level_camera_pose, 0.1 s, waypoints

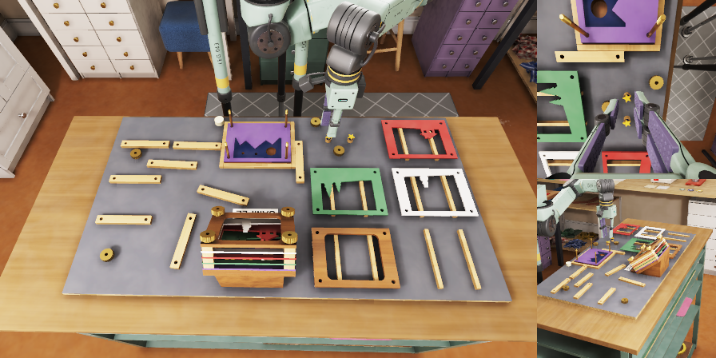R 139 575 506, 0 100 0, 2 0 100, 25. Base. Camera 1508, -2 85 53, 100 2 0
R535644377500600500502500600025 B500500500

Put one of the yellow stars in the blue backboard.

R535650377
